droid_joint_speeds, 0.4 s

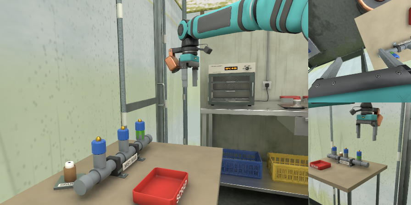R joints 40 -4 88 0 96 -39, 481 -349 264, 0 0 -100, 2 100 0, 110. Camera 192 473 277, 49 -86 -10, -87 -49 -3

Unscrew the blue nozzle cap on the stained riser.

[-0.19, -0.02, 0.08, 0.00, -0.07, 1.57, 0.00]
